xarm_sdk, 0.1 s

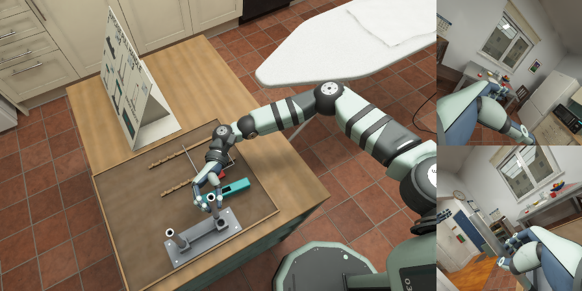R 516 -190 173, -40 92 -7, 92 40 3, 13, tips 12 25 105, 18 51 105, 4 50 105, -10 50 102. L 466 186 422, 58 -82 -4, -82 -58 0, 81, tips 13 10 103, 18 -89 104, 3 -89 105, -11 -90 102. Base. Camera 463 -14 794, 7 -49 -87, -100 -6 -5
right.set_servo_cartesian([516.0, -190.3, 172.6, 161.2, -85.5, 132.3])
right.set_gripper_position(140)
right.move_thumb(12.2, 25.1, 104.6)
right.move_index(18.0, 51.4, 105.2)
right.move_middle(3.6, 50.5, 105.2)
right.move_ring(-10.1, 49.9, 101.7)
left.set_servo_cartesian([465.9, 185.6, 422.2, 179.2, -87.4, -54.1])
left.set_gripper_position(850)
left.move_thumb(12.6, 10.3, 103.3)
left.move_index(17.7, -89.0, 104.3)
left.move_middle(3.3, -89.5, 105.3)
left.move_ring(-10.6, -90.1, 102.1)
base.move(0.0, 0.0, 0.0)

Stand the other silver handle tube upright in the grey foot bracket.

right.set_servo_cartesian([503.8, -181.2, 173.0, 122.4, -89.4, 171.6])
right.set_gripper_position(0)
right.move_thumb(11.1, 32.4, 103.0)
right.move_index(17.8, 49.2, 104.0)
right.move_middle(3.3, 47.2, 104.0)
right.move_ring(-10.9, 49.7, 101.9)
left.set_servo_cartesian([466.1, 185.8, 422.2, 179.9, -87.5, -54.7])
